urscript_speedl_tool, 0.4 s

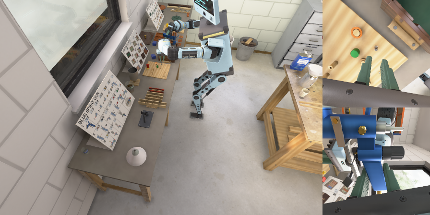R 61 982 1671, -26 -6 -96, 25 -97 -1, 28. L 15 1190 1554, 0 100 -1, 97 0 24, 20. Base. Camera 2079, 0 79 61, 100 -1 0

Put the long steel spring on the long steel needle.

speedl(in_tool([0.000, 0.000, 0.000, 0.00, 0.00, 0.00]), a=5) # right
rq_move(254) # right
speedl(in_tool([0.022, -0.009, 0.044, 0.01, 0.01, -0.05]), a=5) # left
rq_move(210) # left
set_base([0.000, 0.000, 0.000])
